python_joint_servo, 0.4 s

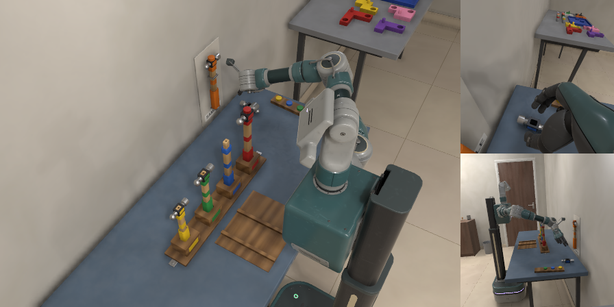R joints 100 61 -123 79 -130 66 -39, 627 -521 150, 47 -6 -88, -11 -99 0, 40, tips 15 19 124, 24 74 126, 7 74 125, -10 40 66, -22 39 59. Torso joints 614. Base. Camera -132 639 1304, 40 -54 -74, -83 -55 -4
arm.servo_j([1.753, 1.063, -2.154, 1.374, -2.263, 1.159, -0.675])
arm.gripper.move(0.040)
arm.move_thumb(0.015, 0.019, 0.124)
arm.move_index(0.024, 0.074, 0.126)
arm.move_middle(0.007, 0.074, 0.125)
arm.move_ring(-0.010, 0.040, 0.066)
arm.move_little(-0.022, 0.039, 0.059)
torso.move(0.614)
base.move(0.000, 0.000, 0.000)

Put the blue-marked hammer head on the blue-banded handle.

arm.servo_j([1.579, 1.039, -2.161, 1.190, -2.311, 0.938, -0.615])
arm.move_ring(-0.010, 0.040, 0.065)
arm.move_little(-0.021, 0.039, 0.059)
